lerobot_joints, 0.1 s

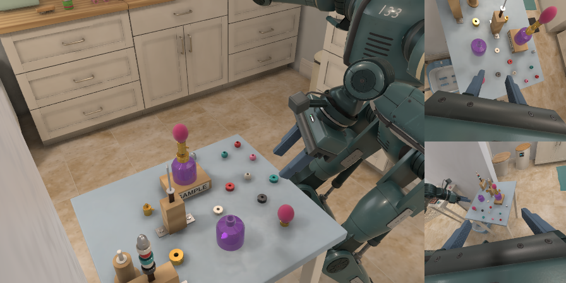R joints 73 56 -20 138 -83 85 38, 347 -135 357, 54 64 -55, 71 -69 -12, 110. L joints 36 73 -22 137 -107 84 50, 403 267 156, 50 -17 -85, -10 -99 14, 46. Torso joints 321. Base. Camera 606 738 590, -12 -78 -61, -99 17 -3
{"right_j1.pos": 72.6, "right_j2.pos": 55.6, "right_j3.pos": -19.8, "right_j4.pos": 137.6, "right_j5.pos": -83.1, "right_j6.pos": 85.0, "right_j7.pos": 37.8, "right_grip.pos": 100, "left_j1.pos": 36.0, "left_j2.pos": 72.5, "left_j3.pos": -21.9, "left_j4.pos": 136.9, "left_j5.pos": -107.3, "left_j6.pos": 84.4, "left_j7.pos": 49.6, "left_grip.pos": 42, "t1.pos": 320.5, "forward.pos": 0.0, "left.pos": 0.0, "turn_left.pos": 0.0}

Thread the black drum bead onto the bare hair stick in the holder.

{"right_j1.pos": 72.5, "right_j2.pos": 55.6, "right_j3.pos": -19.8, "right_j4.pos": 137.5, "right_j5.pos": -83.1, "right_j6.pos": 85.0, "right_j7.pos": 37.8, "right_grip.pos": 100, "left_j1.pos": 39.9, "left_j2.pos": 64.4, "left_j3.pos": -29.2, "left_j4.pos": 136.6, "left_j5.pos": -115.5, "left_j6.pos": 92.5, "left_j7.pos": 54.7, "left_grip.pos": 42, "t1.pos": 320.5, "forward.pos": 0.0, "left.pos": -0.2, "turn_left.pos": 0.0}
